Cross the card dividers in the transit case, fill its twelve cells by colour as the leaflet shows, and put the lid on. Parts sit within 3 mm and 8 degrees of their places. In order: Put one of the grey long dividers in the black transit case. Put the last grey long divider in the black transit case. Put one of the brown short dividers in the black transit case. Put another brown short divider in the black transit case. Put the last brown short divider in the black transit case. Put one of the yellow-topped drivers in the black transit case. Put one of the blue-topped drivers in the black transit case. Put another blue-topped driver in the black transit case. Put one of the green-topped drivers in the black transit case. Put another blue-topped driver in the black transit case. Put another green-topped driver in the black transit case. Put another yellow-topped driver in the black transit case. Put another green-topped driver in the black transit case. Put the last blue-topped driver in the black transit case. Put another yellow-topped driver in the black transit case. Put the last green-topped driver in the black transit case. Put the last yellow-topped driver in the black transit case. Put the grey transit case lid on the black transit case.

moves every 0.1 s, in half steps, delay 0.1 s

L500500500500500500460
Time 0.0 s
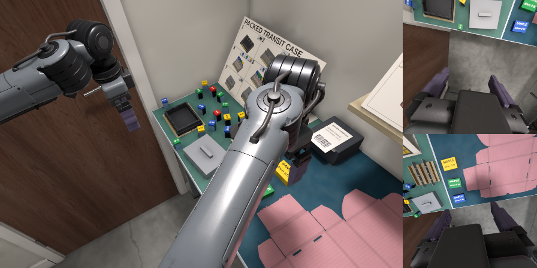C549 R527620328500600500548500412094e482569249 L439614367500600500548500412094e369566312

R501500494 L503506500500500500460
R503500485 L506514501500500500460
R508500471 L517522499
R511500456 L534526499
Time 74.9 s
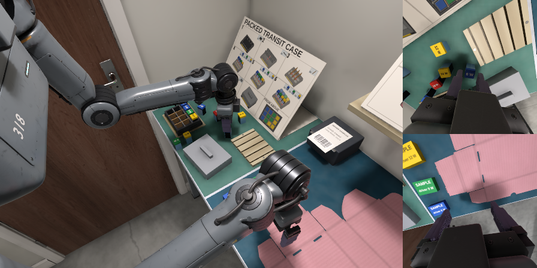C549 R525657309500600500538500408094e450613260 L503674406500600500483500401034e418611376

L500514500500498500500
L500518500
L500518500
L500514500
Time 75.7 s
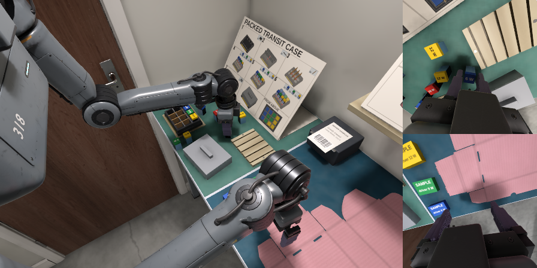C549 R525657309500600500538500408094e450613260 L503679406500600500484500401034e418610376

hold
hold
L500498500
L500484500
L500466500
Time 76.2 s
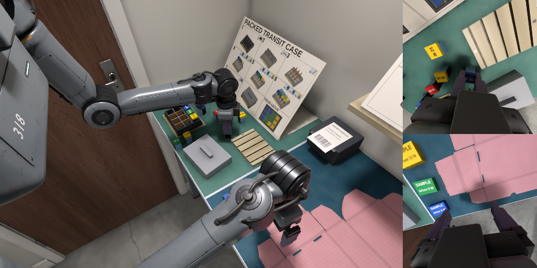C549 R525657309500600500538500408094e450613260 L503679406500600500484500401023e418610376

L496446504500498500500
L489434508500496500500
L466450525500486500500
L439476543500476500500
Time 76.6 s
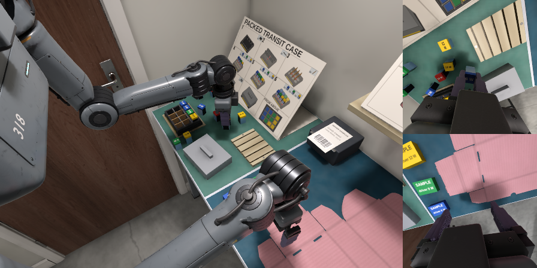C549 R525657309500600500538500408094e450613260 L501666407501600500487500401023e416611375

L417492558500470500500
L409498564501468501500
L404500568500464503500
L404500568499464501500
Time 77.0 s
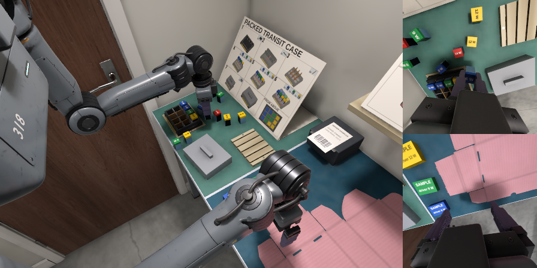C549 R525657309500600500538500408094e450613260 L483665420500600500510500401023e406612373

L404500568500464500500
L406500567501464501500
L413502563501468501500
L427502554501472501500
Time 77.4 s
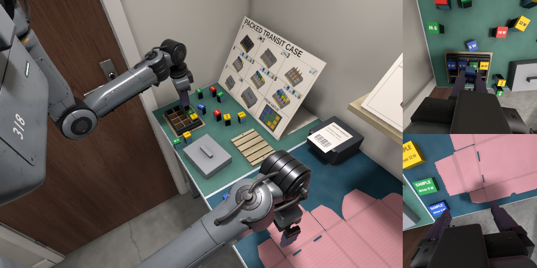C549 R525657309500600500538500408094e450613260 L461665435500600500537499407023e400613370

L452512533501482501500
L476522515500492500500
L491526506
L500520503
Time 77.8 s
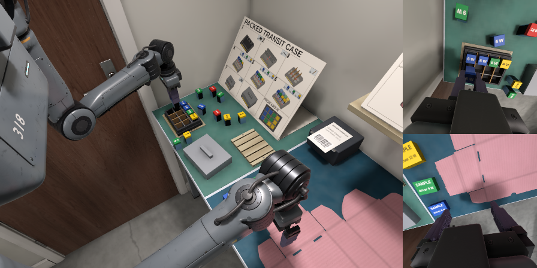C549 R525657309500600500538500408094e450613260 L452668442500600499548499412023e398613369

L500512500
hold
hold
hold
L501506501
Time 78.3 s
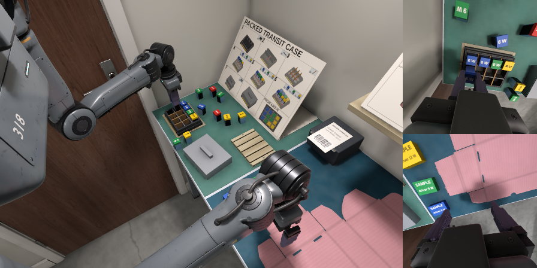C549 R525657309500600500538500408094e450613260 L452670442500600500548500412023e399613369

L501514501500498500500
L500522500
L500528500
L500526500
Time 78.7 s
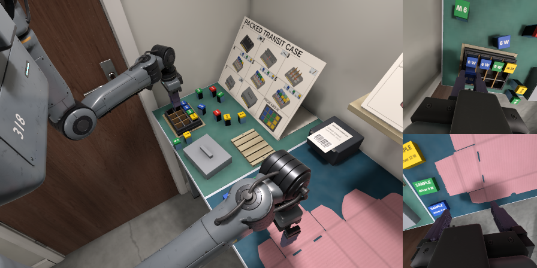C549 R525657309500600500538500408094e450613260 L452673442500600500548500412023e399613369

L500520500
L500512500
L500506500500500500511
hold
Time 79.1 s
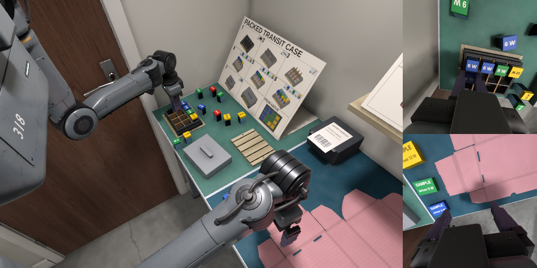C549 R525657309500600500538500408094e450613260 L452678442500600500548500412023e400613369

hold
hold
hold
hold
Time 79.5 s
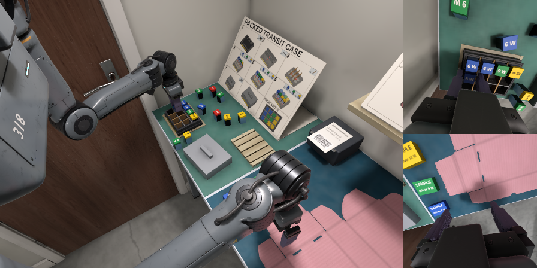C549 R525657309500600500538500408094e450613260 L452678442500600500548500412034e400613369

L500498500
L501486501
L504474504
L518474519500502500500
L538482536
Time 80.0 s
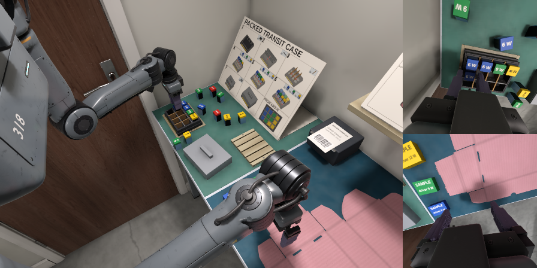C549 R525657309500600500538500408094e450613260 L453675443500600500548500412034e400613369

L559490557500504500500
L571496573500504500500
L574498576500504500500
L566500567500504500500
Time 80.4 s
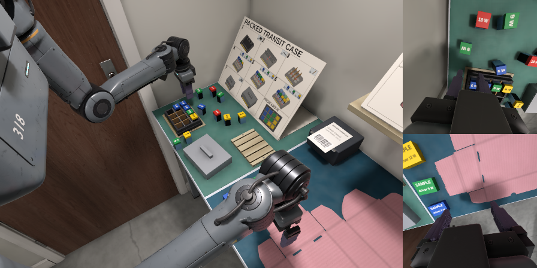C549 R525657309500600500538500408094e450613260 L466673456500600500546500411034e410611382

L545506546501504499500
L524508524
L508508506
hold
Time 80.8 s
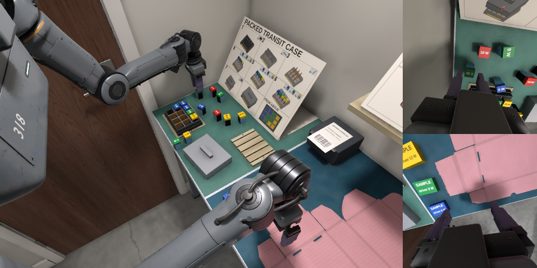C549 R525657309500600500538500408094e450613260 L475674465500600500544500410034e420607394

hold
hold
L499508501
L500514503
L500518503
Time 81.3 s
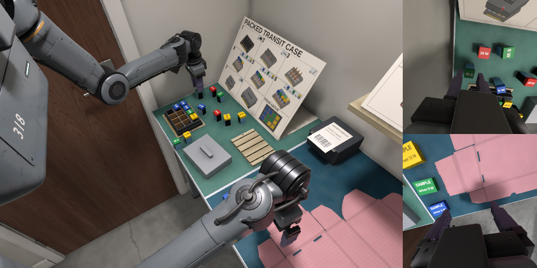C549 R525657309500600500538500408094e450613260 L475675465500600500544500410034e420607394

L500518500
L500516500
L500510500
hold
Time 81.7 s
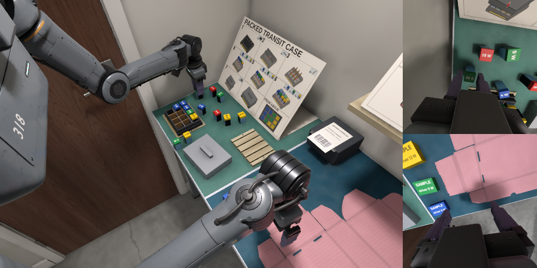C549 R525657309500600500538500408094e450613260 L475679465500600500544500410034e420606395

hold
L500500500501500501483
hold
hold
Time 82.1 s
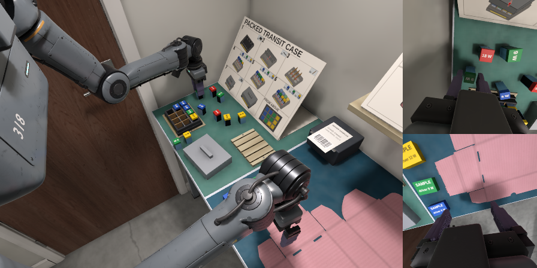C549 R525657309500600500538500408094e450613260 L475679465500600501544501410034e420606395

hold
hold
hold
L500498500
L500486500
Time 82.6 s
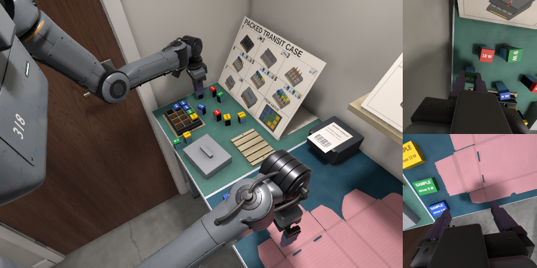C549 R525657309500600500538500408094e450613260 L475679465500600501544501410023e420606395

L500470500
L500450500
L497438494
L489448474499498501500
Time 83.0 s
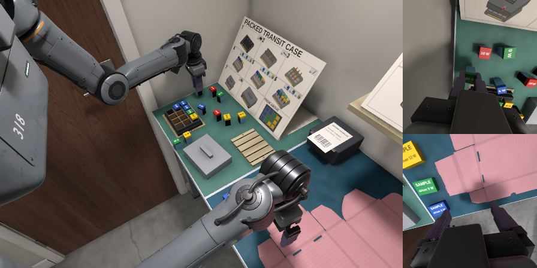C549 R525657309500600500538500408094e450613260 L475673465500600501544501410023e419607394

L481470452
L470488426499498499500
L463498408499496499500
L459502400499496501500
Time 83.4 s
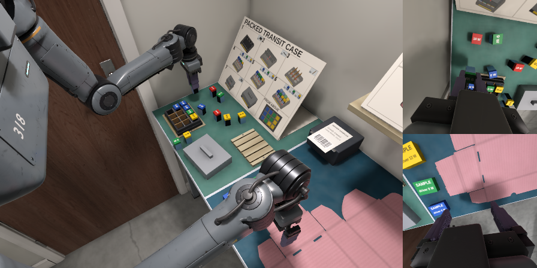C549 R525657309500600500538500408094e450613260 L470664453501600501546500411023e409611381

L459502403
L463500413500498500500e434506447
L471504430500496500500
L484514457
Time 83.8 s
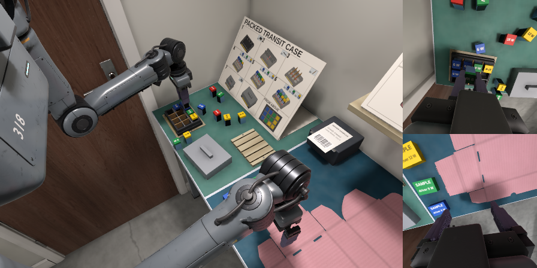C549 R525657309500600500538500408094e450613260 L462665434500600501547501412023e398613371

L493524482
L499524496
L500520500
hold
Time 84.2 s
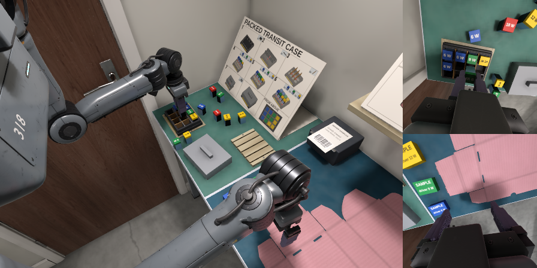C549 R525657309500600500538500408094e450613260 L460669428500600500548501412023e393613367

hold
L500500500
hold
hold
L500506500
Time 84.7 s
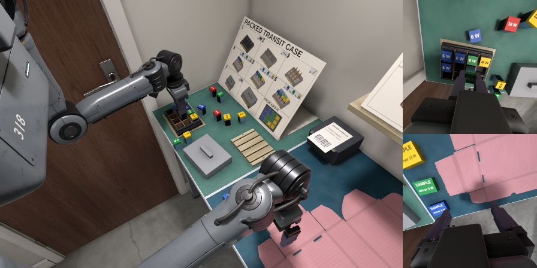C549 R525657309500600500538500408094e450613260 L460670428500600501548501412023e394613366

L500514500
L501524499
L501530499
L500526500
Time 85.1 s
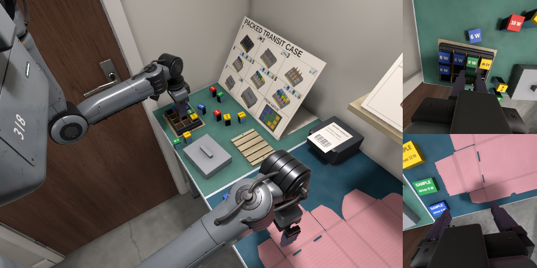C549 R525657309500600500538500408094e450613260 L460674428500600500548500412023e394613366

L499520501
L499512501
L500506500500500500511
hold
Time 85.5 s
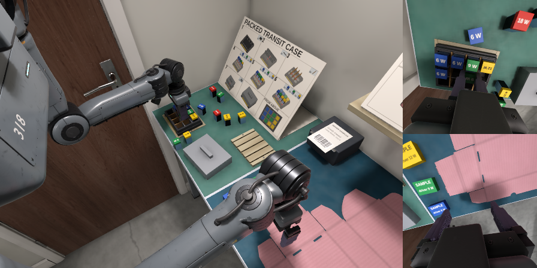C549 R525657309500600500538500408094e450613260 L460678428500600500548500412023e395613365

hold
hold
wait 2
L500498500
L500488500
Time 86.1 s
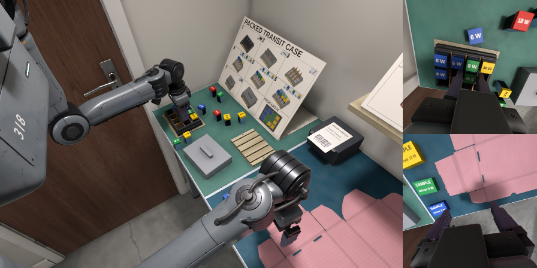C549 R525657309500600500538500408094e450613260 L460678428500600500548500412034e395613365

L500478497
L503474483
L506480463
L512490438500502500500
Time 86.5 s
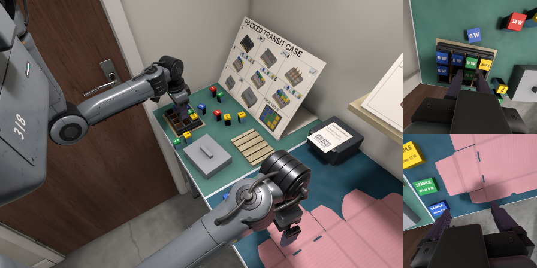C549 R525657309500600500538500408094e450613260 L460674427500600501548501412034e394613365

L517496417
L518500413497502500500
L515502424
L510506451500502500500
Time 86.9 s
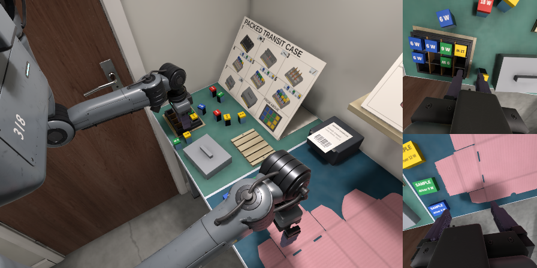C549 R525657309500600500538500408094e450613260 L463673410500600500547500412034e387612363

L506510475
L502508490
hold
hold
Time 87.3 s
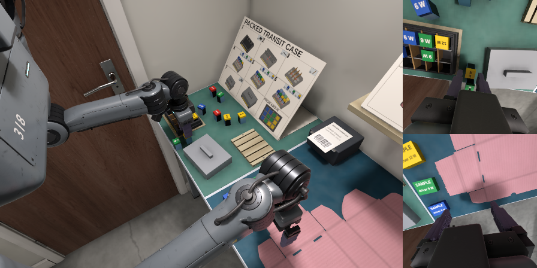C549 R525657309500600500538500408094e450613260 L465674403500600500546501411034e384612363

hold
L501508499
L501516499
L500516500
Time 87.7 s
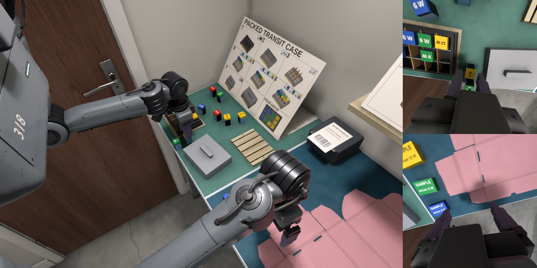C549 R525657309500600500538500408094e450613260 L465675403500600500546500411034e385612363

L500512500500498500483
L500508500
hold
hold
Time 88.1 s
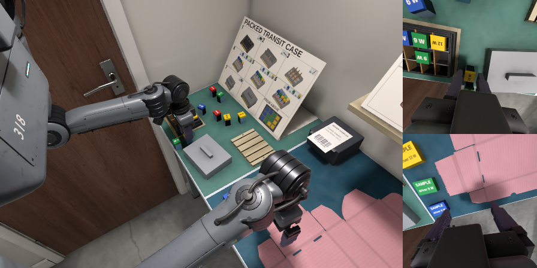C549 R525657309500600500538500408094e450613260 L465678403500600500547500412034e385612362

hold
hold
L499496501
L499482501
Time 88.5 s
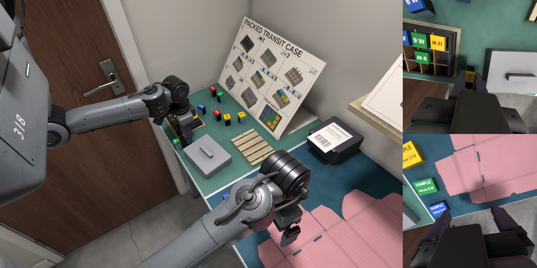C549 R525657309500600500538500408094e450613260 L465678403500600500547500412023e385612362

L499464501500502500500
L500442506500512500500
L501432510500526500500
L501452518500546500500
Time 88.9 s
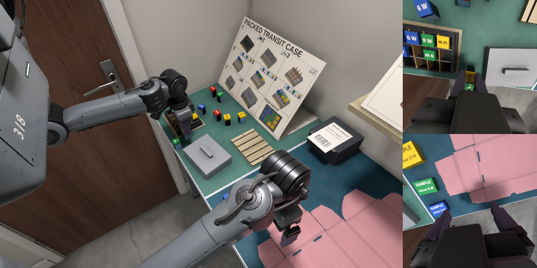C549 R525657309500600500538500408094e450613260 L464670403500600500543500410023e384611364

L500478525499560501500
L498494527499568501500
L497498528500570500500
L498500530500570500500
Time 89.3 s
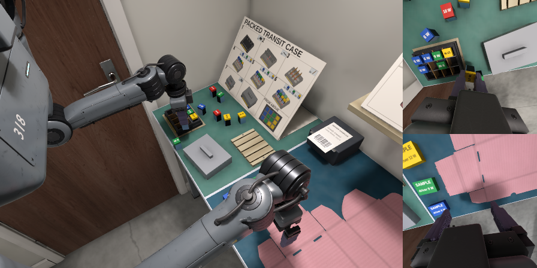C549 R525657309500600500538500408094e450613260 L464663408499600500502500400023e386612363

L498500530500570500500
L498500530500570500500
L498500530500570500500
L498500530500568500500
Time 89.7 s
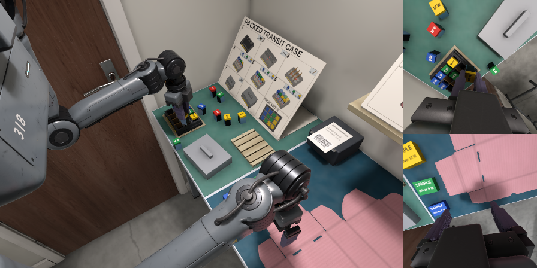C549 R525657309500600500538500408094e450613260 L464663415500600500450500413023e391612361

L498502527500564500500
L497510520500550500500
L498520513501534499500
L499524507501518499500
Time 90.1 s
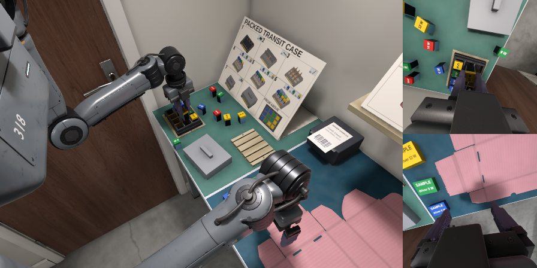C549 R525657309500600500538500408094e450613260 L463665421500600500415500448023e396613362

L499522504
L500514500
hold
hold
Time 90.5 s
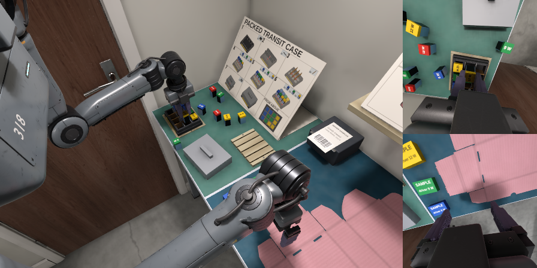C549 R525657309500600500538500408094e450613260 L463669422500600500412500452023e395613363

hold
L500506500
L503512500
L501520501
L500526500
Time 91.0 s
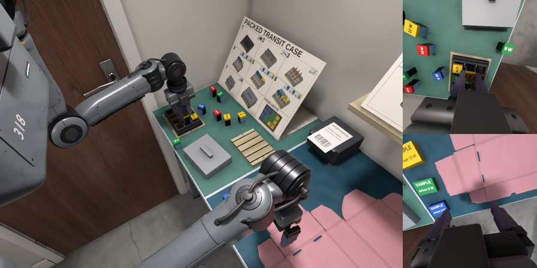C549 R525657309500600500538500408094e450613260 L463670421500600500412500452023e395613363

L499522499
L500514500500500500511
hold
L501502501
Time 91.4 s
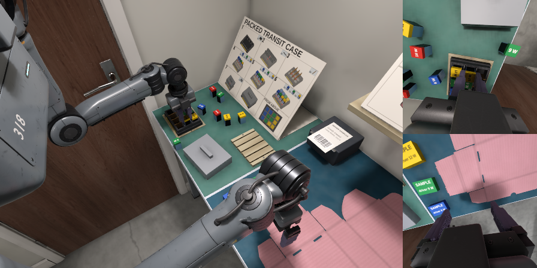C549 R525657309500600500538500408094e450613260 L463675421500600500412500452023e394613364

hold
hold
hold
L500498497
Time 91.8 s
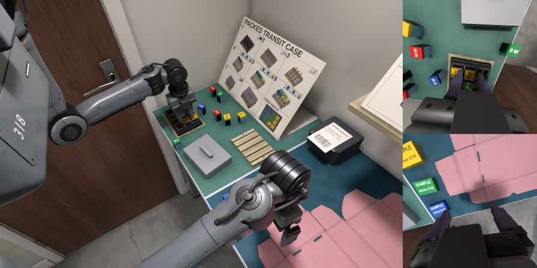C549 R525657309500600500538500408094e450613260 L463675422500600500412500452034e394613365

L497490489
L492484477
L482488447499504501500
L473496420499508501500
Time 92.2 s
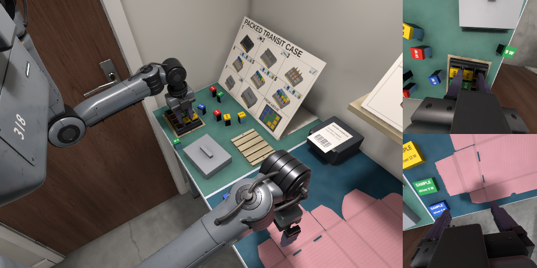C549 R525657309500600500538500408094e450613260 L463673419500600500412500452034e393613363

L470500409500508500500
L470502412500508500500
L480506439
L489510469499502499500
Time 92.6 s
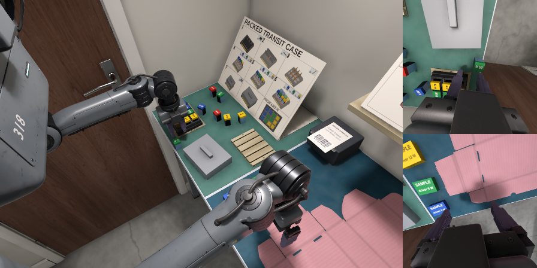C549 R525657309500600500538500408094e450613260 L457673400499600500410500457034e379610356

L497506489
hold
hold
hold
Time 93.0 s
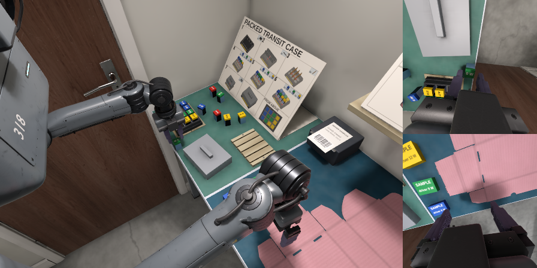C549 R525657309500600500538500408094e450613260 L455674396500600500409500458034e376609356

hold
L500510500
L500518500
L500518500
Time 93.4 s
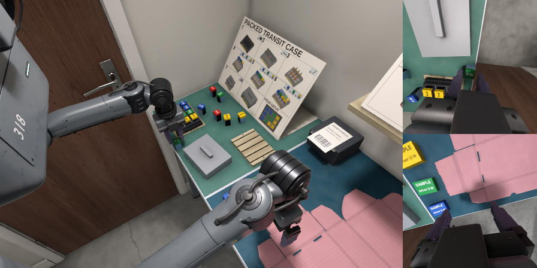C549 R525657309500600500538500408094e450613260 L455676396500600500409500458034e376609356

L500512500500500500483
L500506500
hold
hold
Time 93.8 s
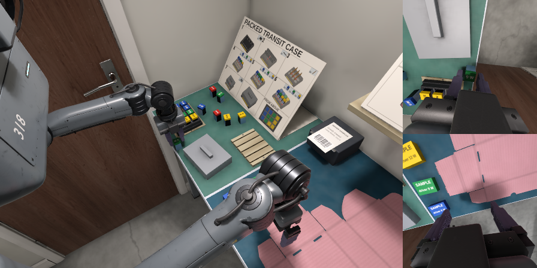C549 R525657309500600500538500408094e450613260 L455678396500600500409500458033e376609357

hold
hold
L500498500
L500484500
L500466500
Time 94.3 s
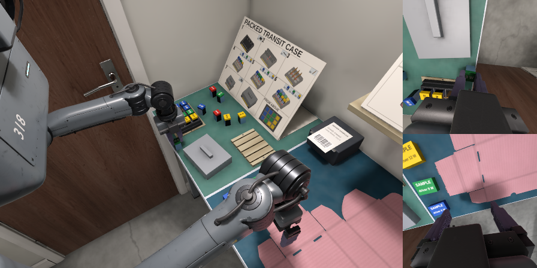C549 R525657309500600500538500408094e450613260 L455676396500600500409500458023e376609356

L501444504500494500500
L501432510500486500500
L501450527501468501500
L501476544500450503500e520506509
